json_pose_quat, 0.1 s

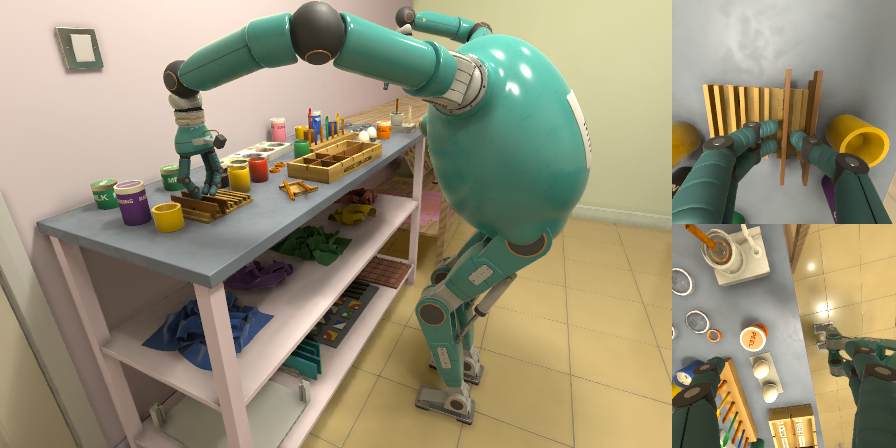R 372 -364 1042, 0 0 -100, -99 17 0, 126, tips 0 -75 146, 12 74 147, -12 74 147. L 521 549 893, 0 1 -100, 1 100 1, 13, tips 0 15 145, 12 -14 147, -12 -14 147. Base. Camera -121 1109 1167, 44 -80 -41, -88 -47 -3
{"right": {"position": [0.372, -0.364, 1.042], "rotation": [0.003, 0.645, -0.764, 0.000], "gripper": 0.126, "thumb": [0.000, -0.075, 0.146], "index": [0.012, 0.074, 0.147], "middle": [-0.012, 0.074, 0.147]}, "left": {"position": [0.521, 0.549, 0.893], "rotation": [0.000, -0.003, -1.000, -0.003], "gripper": 0.013, "thumb": [0.000, 0.015, 0.145], "index": [0.012, -0.014, 0.147], "middle": [-0.012, -0.014, 0.147]}, "base": [0.000, 0.000, 0.000]}

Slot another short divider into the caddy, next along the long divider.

{"right": {"position": [0.371, -0.364, 1.043]}, "left": {"position": [0.521, 0.549, 0.888], "thumb": [0.000, 0.015, 0.146], "index": [0.012, -0.015, 0.147]}}
